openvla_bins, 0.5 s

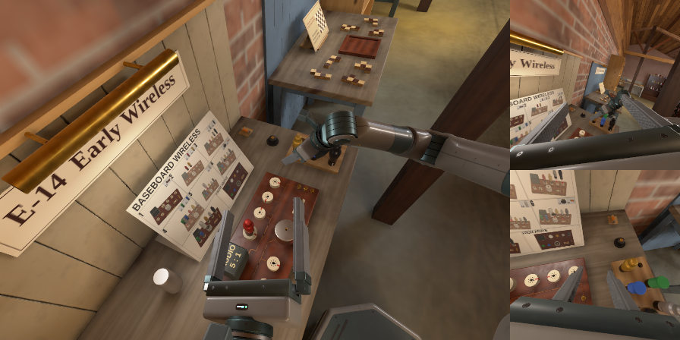R 130 -50 829, -32 21 92, 70 -60 38, 58. L 11 76 419, 11 -76 64, 88 -22 -42, 128. Base. Camera 800, -7 -59 -81

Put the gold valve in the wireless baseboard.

165 84 164 132 155 165 116 128 128 128 128 128 128 255 128 128 128
